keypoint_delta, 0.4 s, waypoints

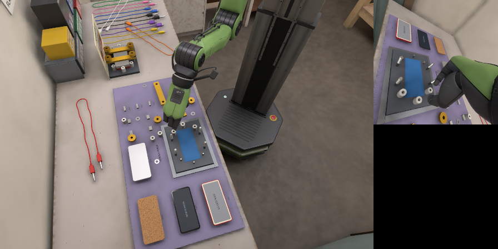R -28 643 390, -9 100 3, -33 0 -94, 15, tips 15 26 124, 15 67 125, 6 43 74, -10 41 66. Base. Camera 728, 0 86 51, 100 -1 0

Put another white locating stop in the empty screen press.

R446527490472495503476495512t500500500i500500500m500500500r500500500 B500500500
